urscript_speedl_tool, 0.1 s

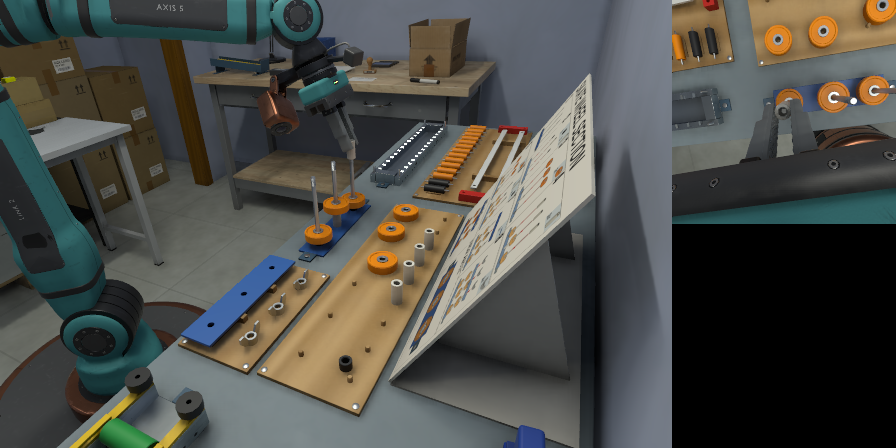R 7 260 762, 35 93 -15, -40 0 -92, 15. Camera 397, -3 49 87, 100 6 0

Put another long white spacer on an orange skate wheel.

speedl(in_tool([-0.062, 0.001, 0.151, 0.00, 0.00, 0.00]), a=5)
rq_move(238)
